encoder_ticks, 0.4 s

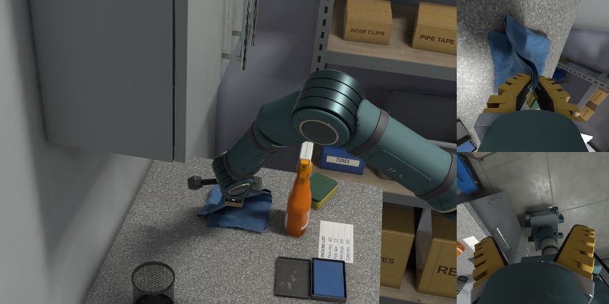R joints -43 37 -9 104 -14 52 44, 459 75 248, 0 0 -100, 0 -100 0, 87. L joints 109 35 37 103 44 24 -28, 250 689 89, 63 11 -76, 75 14 64, 1. Torso joints 185. Camera -905 384 1058, 78 22 -59, 31 -95 5
1563,2465,1941,3229,1891,2643,2551,87,3293,2442,2463,3214,2551,2320,1735,1,185

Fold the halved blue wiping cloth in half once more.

1562,2465,1941,3230,1891,2643,2551,87,3438,2497,2604,3287,2648,2260,1584,1,185
